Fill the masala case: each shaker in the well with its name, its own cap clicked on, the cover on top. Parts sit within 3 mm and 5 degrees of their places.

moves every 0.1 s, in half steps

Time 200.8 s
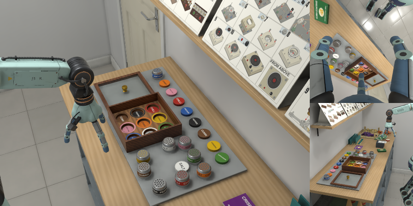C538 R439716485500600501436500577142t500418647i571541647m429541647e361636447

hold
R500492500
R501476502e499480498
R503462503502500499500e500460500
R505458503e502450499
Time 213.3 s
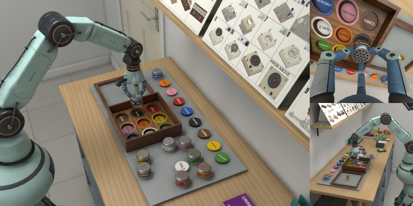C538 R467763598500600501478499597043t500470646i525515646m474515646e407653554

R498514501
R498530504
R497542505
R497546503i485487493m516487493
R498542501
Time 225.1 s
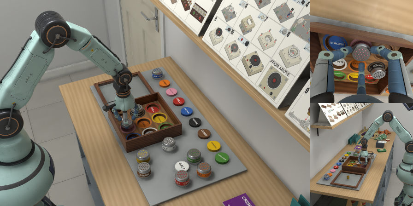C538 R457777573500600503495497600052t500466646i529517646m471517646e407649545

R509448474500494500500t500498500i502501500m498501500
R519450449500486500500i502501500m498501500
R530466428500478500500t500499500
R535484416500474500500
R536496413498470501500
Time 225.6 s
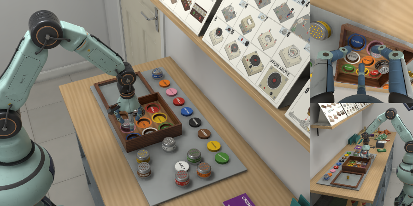C538 R463768556499600503477497597056t500464646i531518646m469518646e404644535

R534500414497468500500
R534502412499466498500
R534504412499468498500
R533506416499472498500
R532510424499478498500
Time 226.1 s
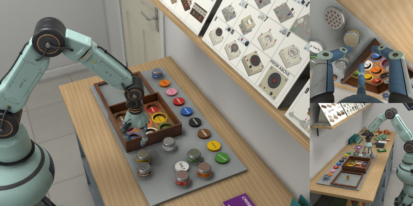C538 R472769534499600502452498588056t500464646i531518646m469518646e409646526

R524516445499486498500
R514520467500492500500
R505512485
hold
R500500500
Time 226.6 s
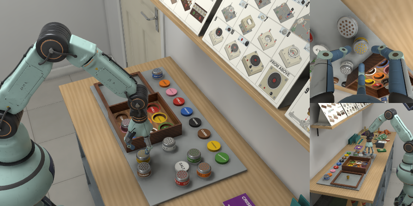C538 R475772526499600502446498584056t500464646i531518646m469518646e413648522

hold
hold
R500520500497500500500
R501540502
R501542502
R502534499499500498500
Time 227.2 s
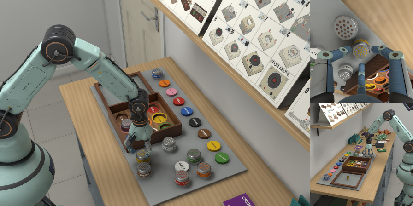C538 R475778526499600501446499584056t500464646i531518646m469518646e416652523

R499522498
R498512501
hold
hold
hold
R502502499t500505500i496498500m504497500
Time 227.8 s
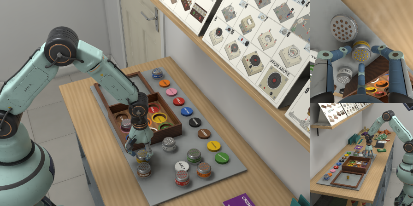C538 R475782526500600501446500584056t500464646i531518646m469518646e418653523

hold
R500502500t500505500i496498500
Rt500505500i496497500m504498500
Rt500502500i496497500m504498500
Rt500501500i500499500m501500500
Rt500506498i493496498m507496498
Rt500513496i485492494m514492494
Rt500517494i480489491m519489491
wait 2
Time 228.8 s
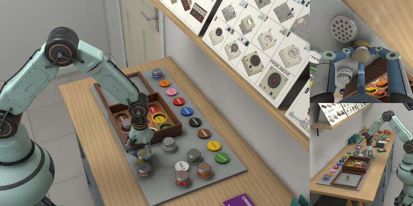C538 R476782526500600501446500584043t500471647i526515646m474515646e418653523

R500480500t500515494
R500454500
R500430500
R501418507
R508426533500498500500
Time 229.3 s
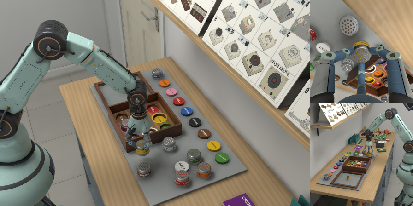C538 R476768526500600501446500584043t500471646i526516646m474515646e411647523

R517442562498496501500
R523468581500494503500
R526486591501492502500
R526498597500490500500i482488492m518489492
R526500597502492499500
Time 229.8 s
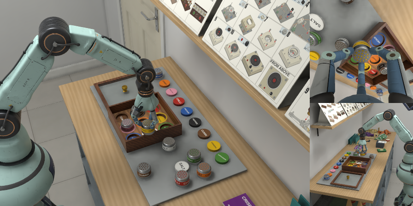C538 R482760551499600500440500580043t500471646i526515646m474515646e411648532

R525500595502492499500
R526500594502490499500
R528500595500490500500
R525502595500492500500
R522504589502494499500
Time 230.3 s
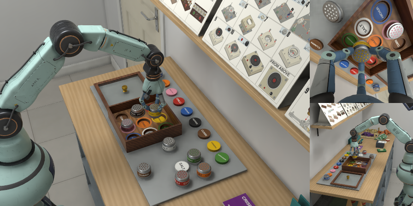C538 R489760577499600500434500575043t500471646i526515646m475515646e417658544

R523508581502494499500
R519514561
R511518540
R503512519
hold
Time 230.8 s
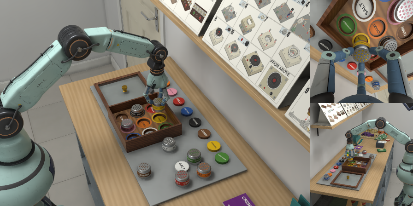C538 R492764589500600500432500573043t500471646i526515646m475515646e421666552

hold
R502498499
hold
hold
hold
R500514500501500502500
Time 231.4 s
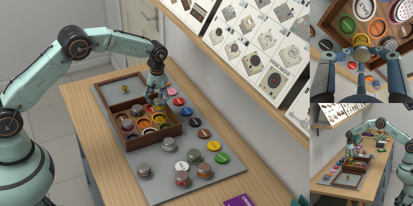C538 R492764589500600500432500573043t500471646i526515646m475515646e421666552

R502530499
R503542497
R502544499
R500540500501500502500
R500530500
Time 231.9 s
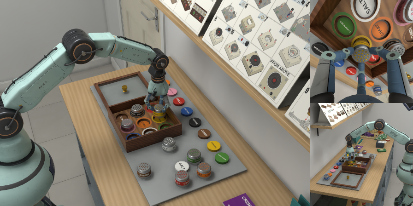C538 R493774588499600501432498573043t500471646i526515646m475515646e424671553

R500522500
R500516500
R500516500
R500514500
R500512500
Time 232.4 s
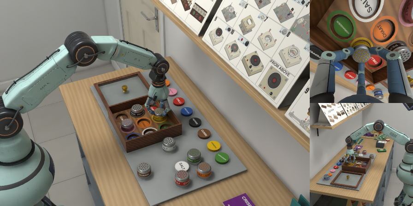C538 R493779588498600501432498573043t500471646i526515646m475515646e425674553

R500510500
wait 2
Rt500511496i486490494m513491495
Rt500504499i495497499m505497499
R500500500t500499500i501501500m499501500
R500496500t500497500i503502500m497502500
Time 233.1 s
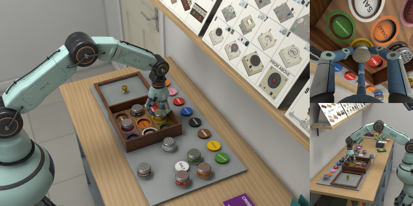C538 R493780588499600501432498573046t500469646i527516647m473516646e426674553

R500476497t500495500i504502500m496502500
R502454490500502500500t500494500i504502500m495502500
R507448462500510500500t500496500m497501500
R515454432500520500500
R519472412498530501500
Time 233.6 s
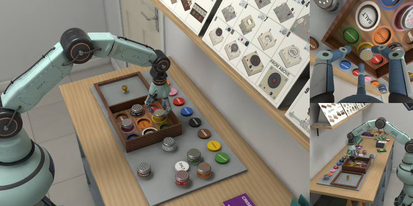C538 R495769578499600502440498580056t500463646i531519647m469518646e424667548

R519488404498534501500
R519498404498536501500
R519500406500536500500
R519506406500534500500
R520510411497530500500
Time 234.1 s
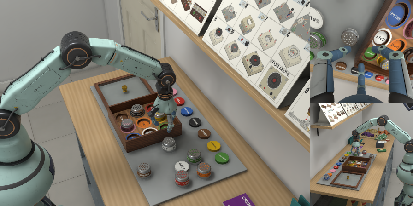C538 R500769552499600502470498595056t500463646i531519647m469518646e426664535

R515516432497520500500
R510520457500512500500
R504516480
R500506494
hold
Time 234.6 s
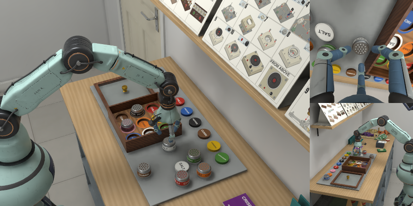C538 R502773543499600502477498597056t500463646i531519647m469518646e428666530

hold
hold
R502520499
R502540499499500498500
R500542500
R500534500
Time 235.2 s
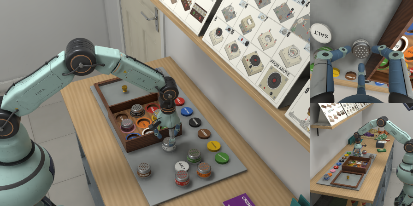C538 R502779543499600501477499597056t500463646i531519647m469518646e430669531

R500522500
R500510500
hold
R500502500
hold
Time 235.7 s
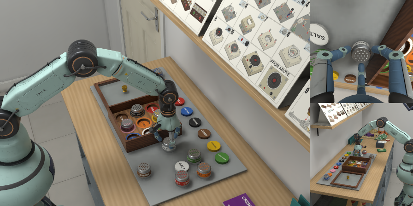C538 R502782543500600501477499597056t500463646i531519647m469518646e431670531

hold
Rt500505500i496497500m504498500
R498502501
Rt500505500i496497500
R500502500t500505500i496498500m504498500
Rt500499500i496498500
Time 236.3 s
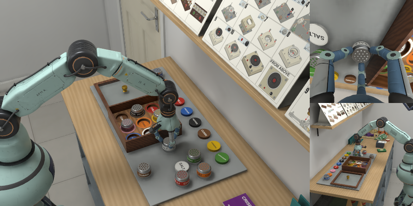C538 R502782543500600501477499597046t500469647i527516647m473516647e431670531

Rt500501500i499500500m500499500
Rt500507498i493496497m507496498
Rt500513496i486492494m514492495
Rt500517494i481489491m520489491
hold
Rm518489492
hold
R500496500
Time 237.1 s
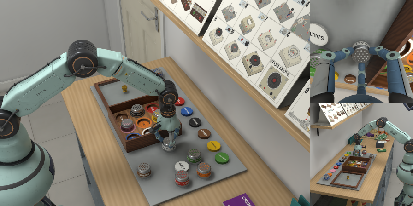C538 R502782543500600501477499597043t500470646i525514646m474515646e431670531

R500478500
R500456500
R500432500
R497418503500502500500
R485426513500512500500
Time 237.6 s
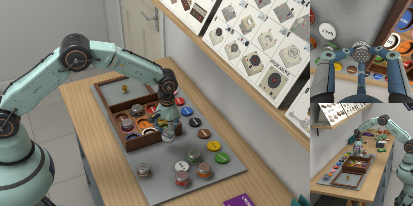C538 R502767544500600501479499598043t500470646i525514646m474515646e426664530

R474446525500524500500
R469468532500532500500
R468484530498534501500
R470494529498534501500
R470496529500534500500
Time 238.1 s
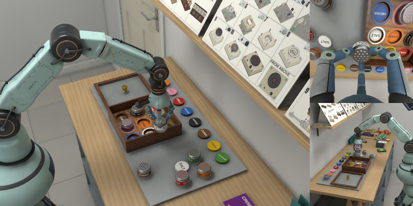C538 R493760552500600500509500600043t500470646i525514646m474515646e419656533

R470500529501534502500
R470502529501534502500
R469504532500534500500
R466506535500532500500
R470512529501526502500
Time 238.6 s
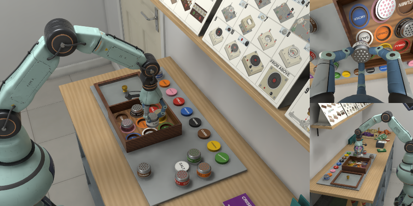C538 R485761560500600501537499593043t500470646i525514646m474515646e414652537

R476518524501518502500
R486514512500510500500
R495504504
hold
hold
hold
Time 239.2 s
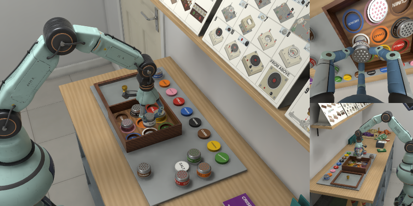C538 R482764563500600501546499589043t500470646i525514646m474515646e413652538

R500514500
R499530498
R500540500
R500542500502500499500
R500540500
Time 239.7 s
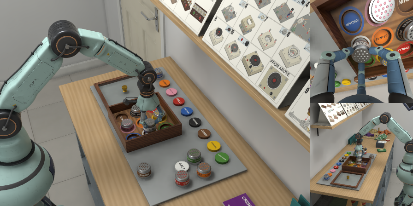C538 R482773563500600502545498589043t500470646i525514646m474515646e416655539

R499530498
R499522498
R500516500
R501514502
R500514500
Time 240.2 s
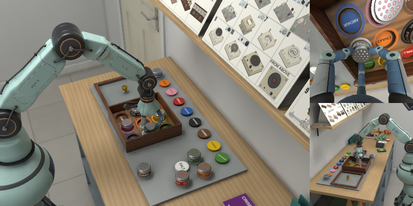C538 R482779563500600502545498589043t500470646i525514646m474515646e419658540

R500512500
R500510500
R500506500
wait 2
Rt500508498i491495497m509494497
Rt500499500i499500500m501500500
Rt500498500i502501500m498501500
Rt500496500i503502500m497502500
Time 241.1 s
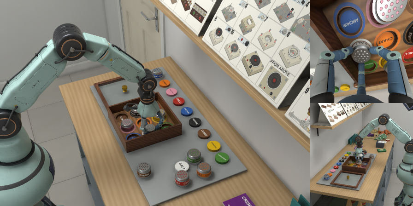C538 R482780563501600502546498589046t500469646i527515646m473516646e420659540

Rt500496500i503502500m497502500
hold
Rt500498500i502501500
Rm499500500
Rt500499500i502501500m498500500
R500498500
R500486500
R499466498
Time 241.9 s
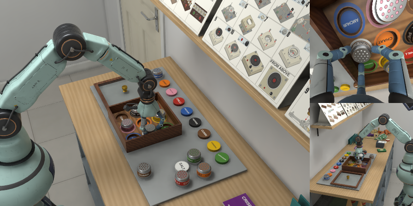C538 R482779563500600502545498589056t500464647i531518646m469518646e419659540

R498452483
R495448454
R492458427
R491478410
R491492402
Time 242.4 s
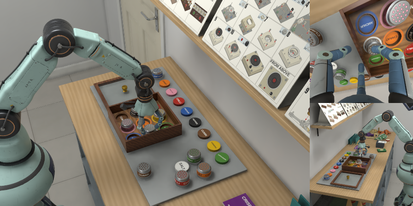C538 R480768548501600502545498589056t500464647i531518646m469518646e414650532

R491498399
R491502399
R490502400
R490502403
R491506407498500501500
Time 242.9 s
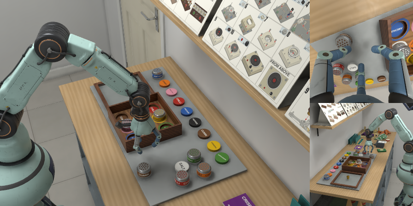C538 R478768521501600502545498589056t500464647i531518646m469518646e412647520

R492514424
R495522449
R498518473
R499508490
hold
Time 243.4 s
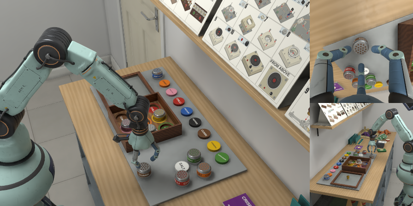C538 R477772508500600502545498589056t500464647i531518646m469518646e414649514

R500500500
hold
hold
R500520500
R500540500
R500544500
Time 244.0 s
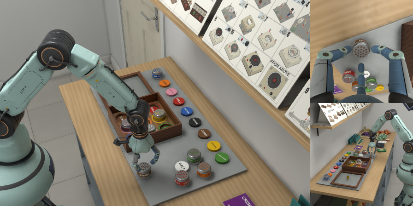C538 R477778508500600502545499589056t500464647i531518646m469518646e416651514

R502534499499500498500
R500522500
R500512500
hold
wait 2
R500502500t500505500i496498500m504498500
